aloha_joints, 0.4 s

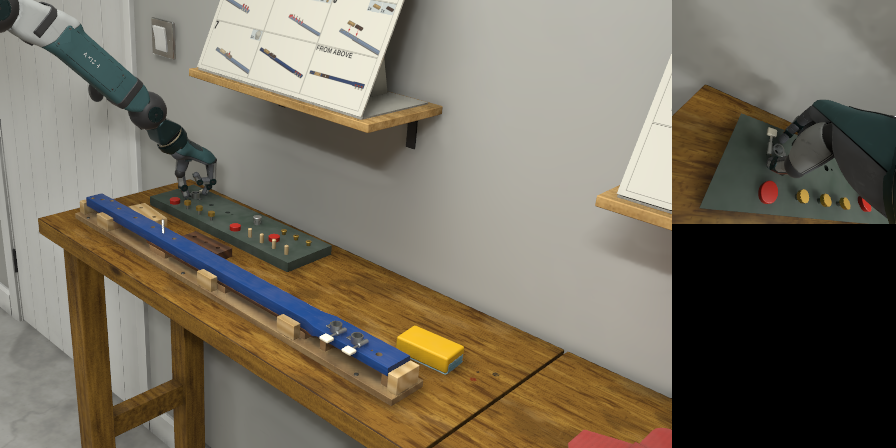R joints -84 60 74 8 13, 116 710 906, -13 4 -99, 29 96 0, 15, tips 15 25 125, 15 68 125, 6 43 74. Torso joints 709. Base. Camera 1472 -263 1547, -63 67 -39, 71 70 5
[-1.461, 1.043, 1.297, 0.146, 0.226, 0.16, 0.015, 0.025, 0.125, 0.015, 0.068, 0.125, 0.006, 0.043, 0.074, 0.709, 0.000, 0.000, 0.000]

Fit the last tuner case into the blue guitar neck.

[-1.461, 1.045, 1.299, 0.142, 0.226, 0.08, 0.016, 0.032, 0.125, 0.015, 0.064, 0.125, 0.006, 0.043, 0.075, 0.709, 0.000, 0.000, 0.000]
